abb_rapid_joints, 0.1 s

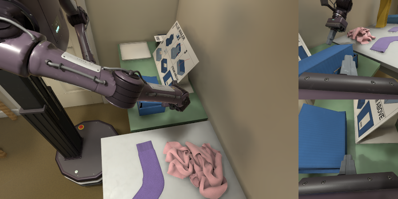R joints 66 14 -115 40 -28 42 -142, 564 -36 91, -8 67 -74, 99 12 0, 0. L joints 7 34 -85 86 42 10 -158, 374 -3 106, 75 -63 -19, -66 -73 -18, 0. Torso joints 894. Base. Camera 350 -600 855, 12 59 -80, 99 -14 5
T_ROB_R: MoveAbsJ [66.1,13.9,-115.1,40.3,-27.5,42.1,-142.2], vmax, fine, tool0;
T_ROB_R: g_MoveTo 0.0;
T_ROB_L: MoveAbsJ [7.5,34.4,-84.8,86.2,41.9,9.6,-158.0], vmax, fine, tool0;
T_ROB_L: g_MoveTo 0.0;
Set_torso [894.0];
Set_base [0.0,0.0,0.0];

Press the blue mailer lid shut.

T_ROB_R: MoveAbsJ [66.6,25.2,-108.8,58.5,-27.2,33.2,-140.2], vmax, fine, tool0;
T_ROB_L: MoveAbsJ [4.2,39.0,-82.2,90.1,44.8,12.2,-150.9], vmax, fine, tool0;
Set_base [-0.1,0.0,0.0];
